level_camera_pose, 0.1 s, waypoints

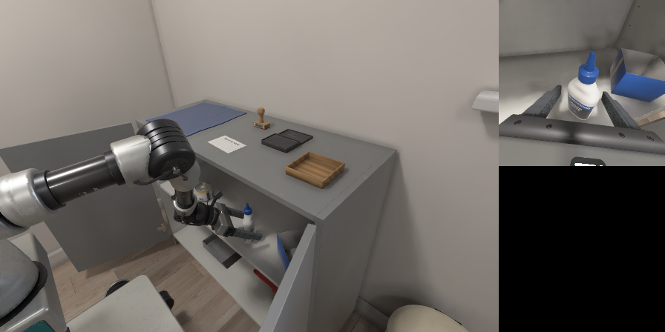R -33 672 681, 77 58 26, 31 0 -95, 101. Camera 730, -4 51 86, 100 7 0
R492668420577558526531500405101

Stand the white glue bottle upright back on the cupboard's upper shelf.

R491668420577558525531500405104
